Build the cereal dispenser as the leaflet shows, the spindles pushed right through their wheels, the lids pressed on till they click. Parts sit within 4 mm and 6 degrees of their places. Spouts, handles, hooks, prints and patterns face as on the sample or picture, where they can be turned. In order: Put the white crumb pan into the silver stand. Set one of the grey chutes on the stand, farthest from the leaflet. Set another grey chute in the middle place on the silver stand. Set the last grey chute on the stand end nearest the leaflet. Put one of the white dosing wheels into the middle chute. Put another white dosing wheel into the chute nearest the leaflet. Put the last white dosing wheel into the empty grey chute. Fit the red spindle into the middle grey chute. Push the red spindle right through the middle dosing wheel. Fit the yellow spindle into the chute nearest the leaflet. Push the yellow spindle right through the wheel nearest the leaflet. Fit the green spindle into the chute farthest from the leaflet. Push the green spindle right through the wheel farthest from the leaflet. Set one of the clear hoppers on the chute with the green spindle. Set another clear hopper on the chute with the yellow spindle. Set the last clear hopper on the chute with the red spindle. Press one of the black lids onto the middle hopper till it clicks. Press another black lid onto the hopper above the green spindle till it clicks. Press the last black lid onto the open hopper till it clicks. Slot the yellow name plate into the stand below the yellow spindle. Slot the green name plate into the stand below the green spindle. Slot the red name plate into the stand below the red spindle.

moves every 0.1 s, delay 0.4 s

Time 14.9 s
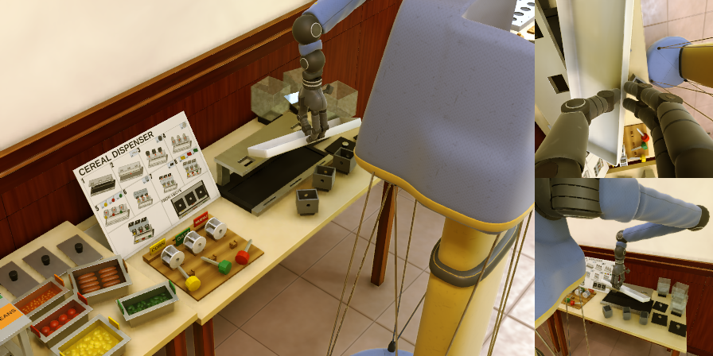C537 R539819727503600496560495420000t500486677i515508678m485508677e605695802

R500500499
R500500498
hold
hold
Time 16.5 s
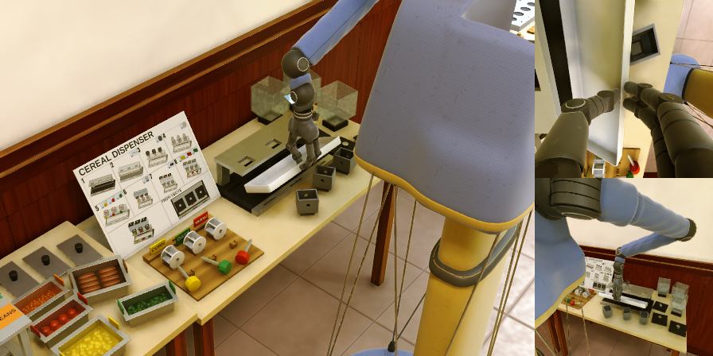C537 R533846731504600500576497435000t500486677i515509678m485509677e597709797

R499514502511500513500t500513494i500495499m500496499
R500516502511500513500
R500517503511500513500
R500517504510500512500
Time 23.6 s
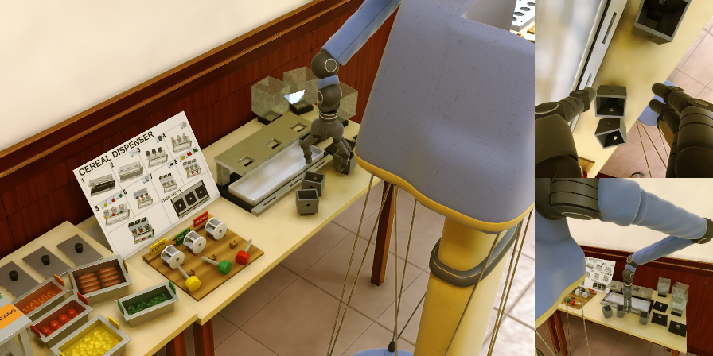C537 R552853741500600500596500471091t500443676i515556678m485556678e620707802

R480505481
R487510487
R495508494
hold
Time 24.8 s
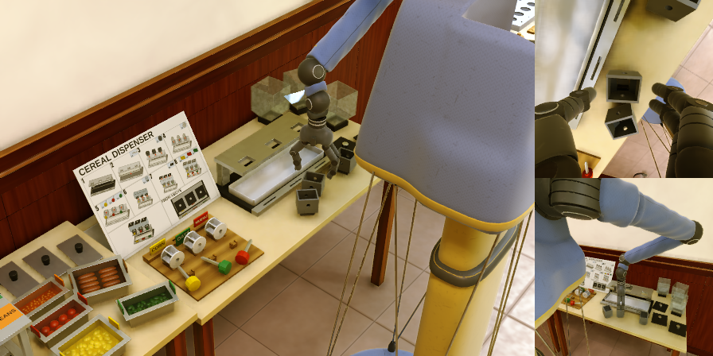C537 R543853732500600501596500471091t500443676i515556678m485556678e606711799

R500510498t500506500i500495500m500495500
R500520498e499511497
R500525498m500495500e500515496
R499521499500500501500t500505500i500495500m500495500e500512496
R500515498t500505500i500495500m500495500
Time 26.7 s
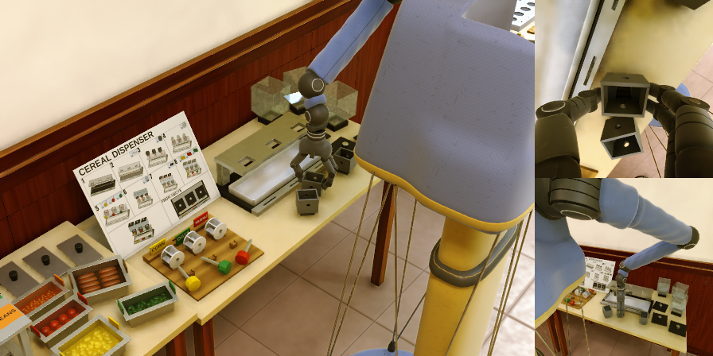C537 R542865732500600500596500471063t500457676i515543678m485543678e605717797

R497451514500494499500e509464511
R497457518500487499500e510465510
R495463522500483499500e511467509
R495471524500481499500
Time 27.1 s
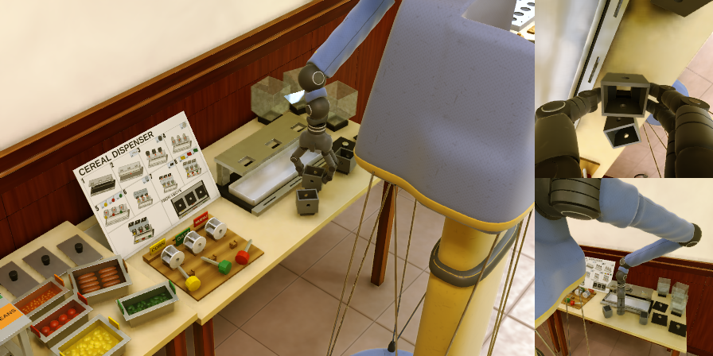C537 R542857733499600500596501471063t500457676i515543678m485543678e607712799

R495475526500480500500
R495479527500480500500
R495482528500481500500
R494485528500481500500
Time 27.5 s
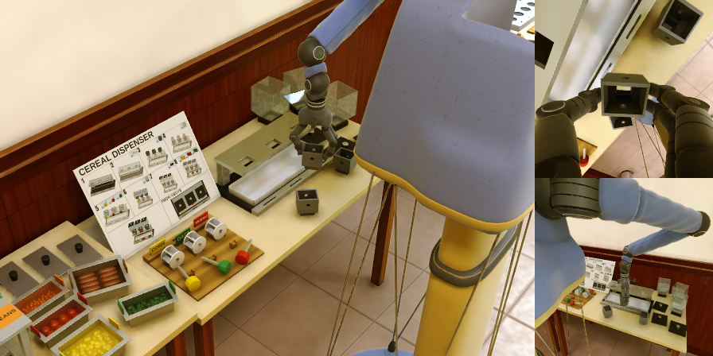C537 R541839740499600500599501486063t500457676i515543678m485543678e611698803

R494487530500481500500
R494489529500481499500e506486502
R494490530500480500500e504485501
R493491530500481500500
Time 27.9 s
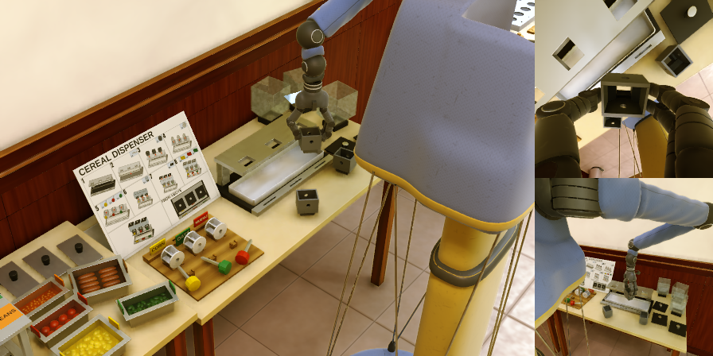C537 R539830752500600500599500514063t500457676i515543678m485543678e616690805

R494492532500481500500
R494494534500481500500
R494495535501481500500
R493498534501482500500
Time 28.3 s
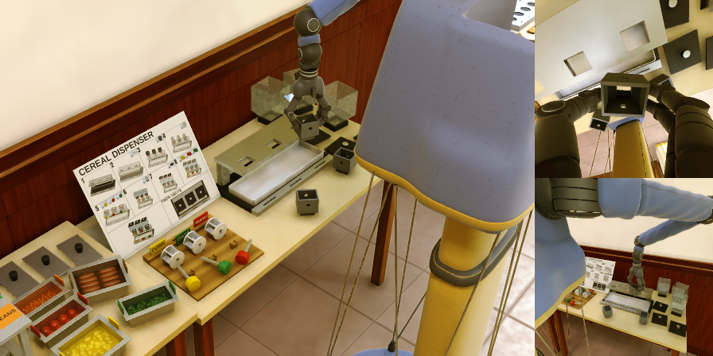C537 R536826765500600499591500542063t500457676i515543678m485543678e619683806

R495505526501486500500
R497510516500491500500
R499509506
R500504500
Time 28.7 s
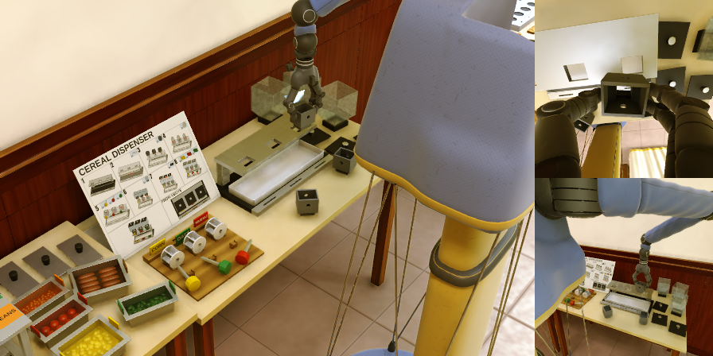C537 R534824777501600499578500562063t500457676i515543678m485543678e620679806

R500501498
R500500498
hold
hold
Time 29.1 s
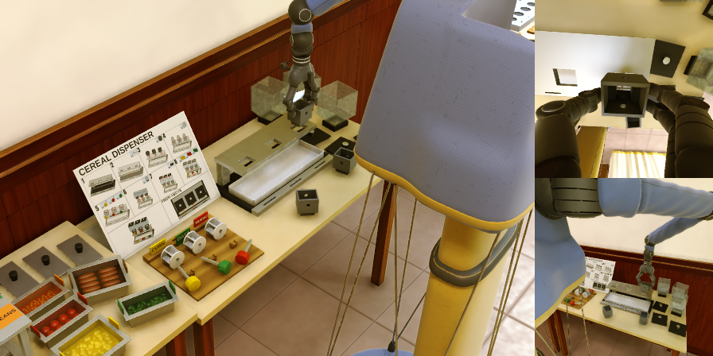C537 R532827788501600499566500575063t500457676i515543678m485543678e619680806

hold
R500499498
R500501498501499500500
R500503498501499501500
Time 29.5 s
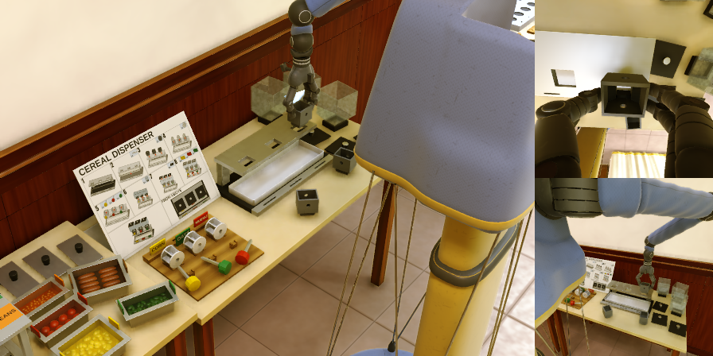C537 R532828788501600499566500575063t500457676i515543678m485543678e619680806

R499503498
R499503498
R499504499
R500504499
R501504498
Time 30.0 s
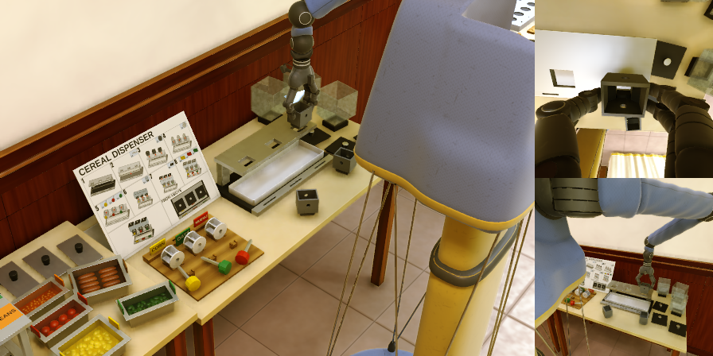C537 R532829787500600500565500576063t500457676i515543678m485543678e618681806

R501504498
R501504499
R500504499
R500504499
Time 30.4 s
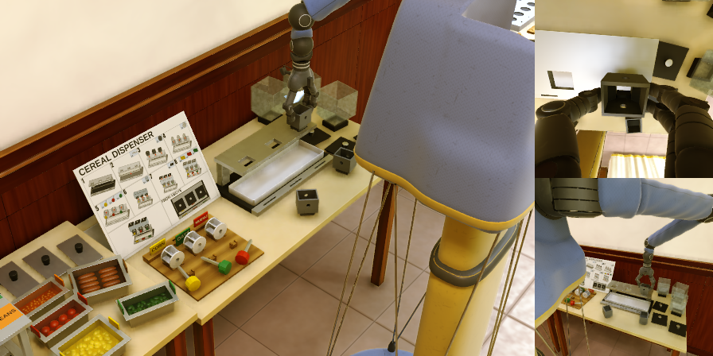C537 R531832787500600500565500576063t500457676i515543678m485543678e618682806

R500504499e496502499
R500504499
R499502498
R500500498
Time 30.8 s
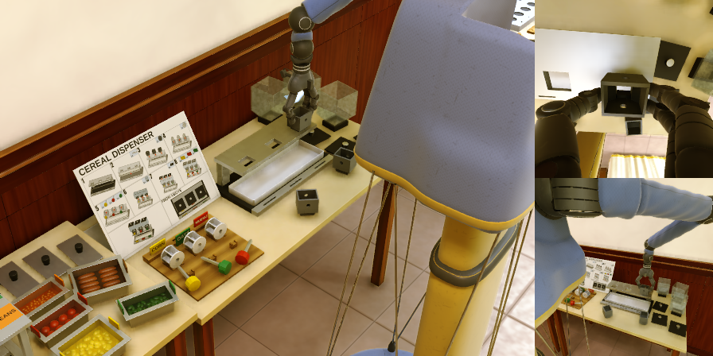C537 R531834787500600500565500576063t500457676i515543678m485543678e617684805

hold
hold
hold
hold
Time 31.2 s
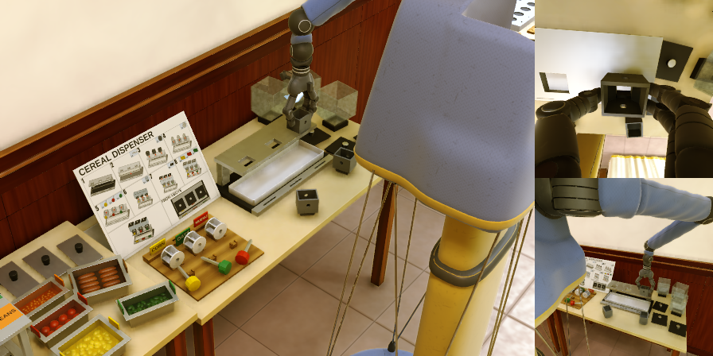C537 R531836787500600500565500576063t500457676i515543678m485543678e616684805

hold
R501498499
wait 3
Rt500510498i500492499m500492499
R500497498t500501500i500499500m500499500
R500495498t500498500i500502500m500502500
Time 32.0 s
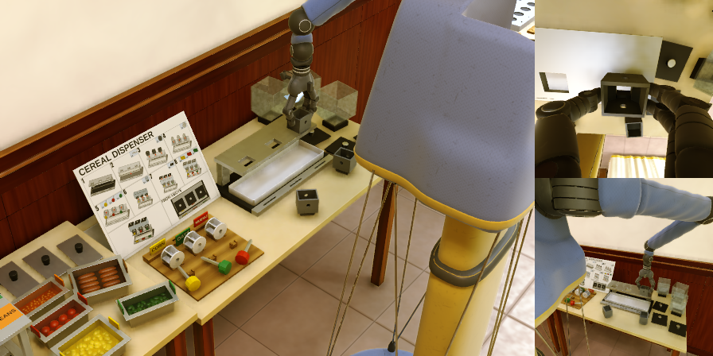C537 R531836787500600500565500576063t500457676i515543678m485543678e616684805

R500492498t500498500i500503500m500503500
R500487499t500497500i500504500m500504500
R500482499t500492500i500508500m500508500
R500481499i500506500m500506500
R500483498
R500490498
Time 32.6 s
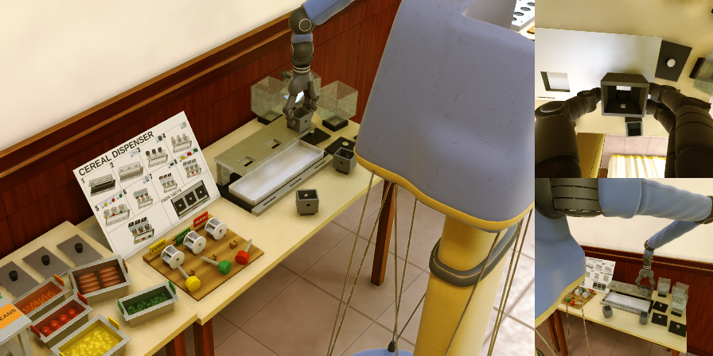C537 R531835787500600500565500576067t500455676i515545678m485545678e617684805

hold
hold
hold
R503490498500499500500
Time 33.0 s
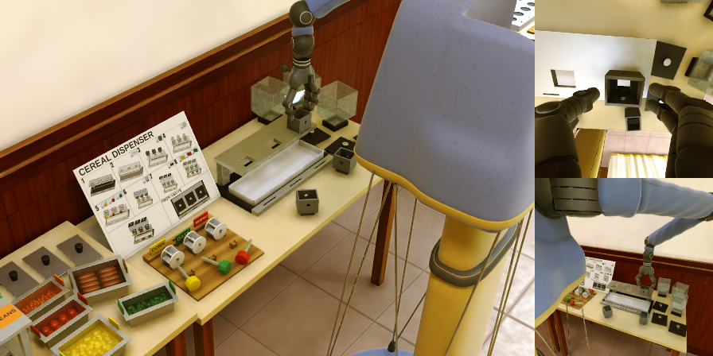C537 R532829787500600500565500576080t500448676i515551678m485551678e619680806

R507483495
R516486490500499500500
R526497485500498500500
R534509482500497500500
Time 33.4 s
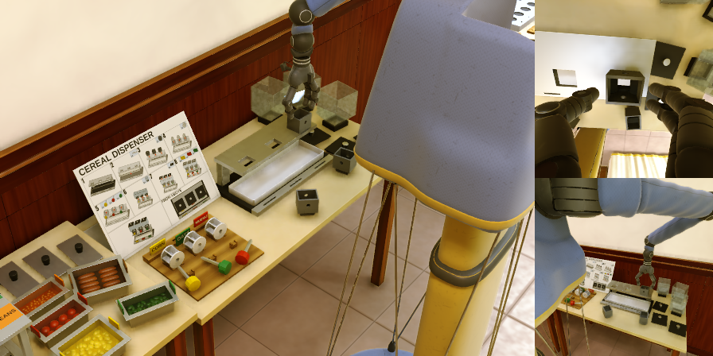C537 R531827787500600500565500576082t500447676i515551678m485551678e619680806

R538518480500496500500e530521500
R538523479500496500500e532523500
R539525479500495500500e530520499
R538526479500495500500
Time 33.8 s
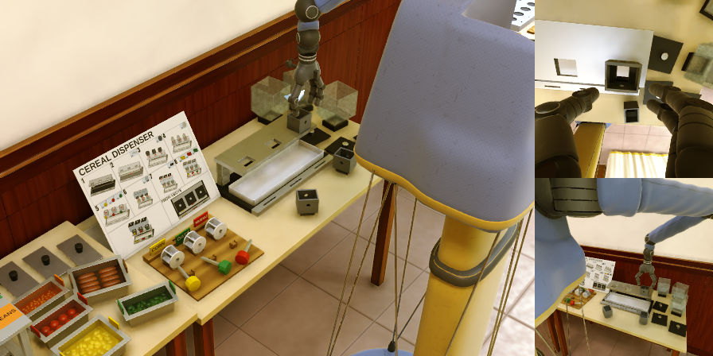C537 R536823785500600500564500577082t500447676i515551678m485551678e626678807

R537528479500496500500
R536529480500496500500
R533527482500496500500
R526526485e519520496
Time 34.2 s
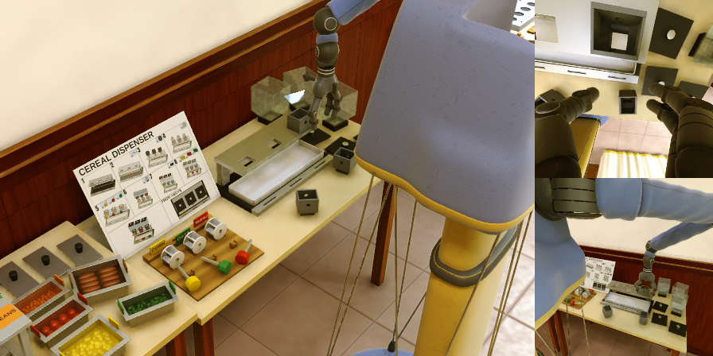C537 R553833777500600500559500581082t500447676i515551678m485551678e638685807

R517522490500499500500e516523495
R508512495500499500500
R502503498
hold
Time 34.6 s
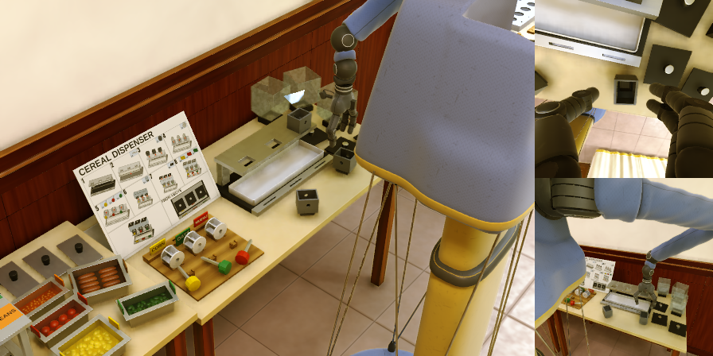C537 R569845769500600500554500584082t500447676i515551678m485551678e646692806

hold
R500509500t500505500i500496500m500496500
R501521502i500495500m500495500
R501526501t500505500i500495500m500495500
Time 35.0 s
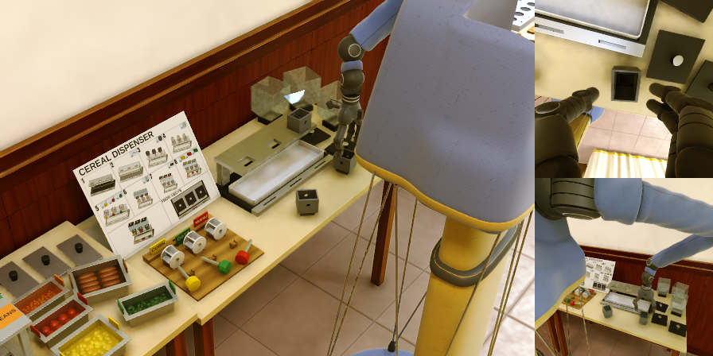C537 R573852767500600500552500585082t500447676i515551678m485551678e650698804

R500524501t500505500i500495500m500495500
R499516500t500505500i500495500m500495500
R500508498t500505500i500495500m500495500
R501502499t500505500i500495500m500495500
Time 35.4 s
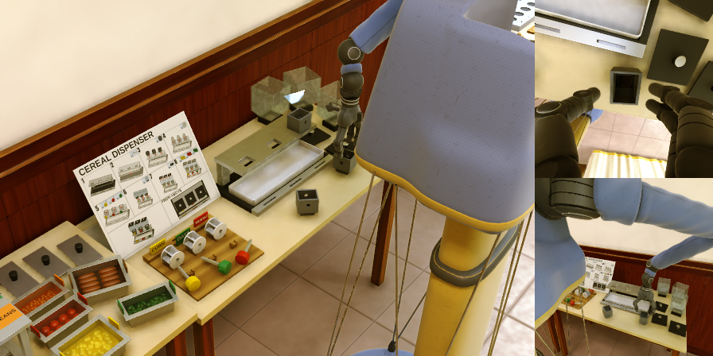C537 R573854767500600500552500585078t500449676i515550678m485550678e648700804

Rt500505500i500495500m500495500
R500499499t500504500i500495500m500495500
Rt500504500i500495500m500495500
Rt500499500i500495500m500495500
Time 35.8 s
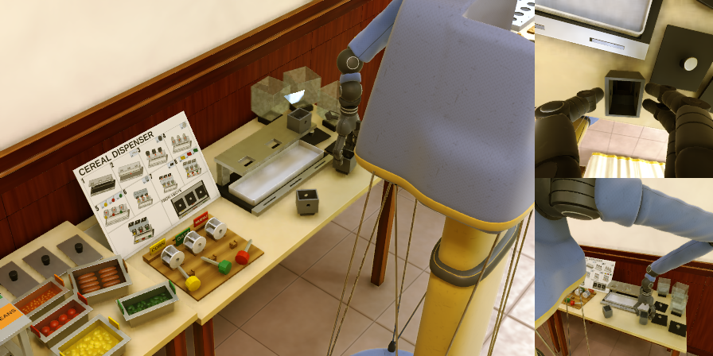C537 R573864768500600500552500585065t500456676i515543678m485543678e646705803

Rt500504500i500498500m500498500
Rt500512498i500493499m500493499
Rt500520495i500488497m500488497
R501497498500501500500t500521495i500486497m500486497
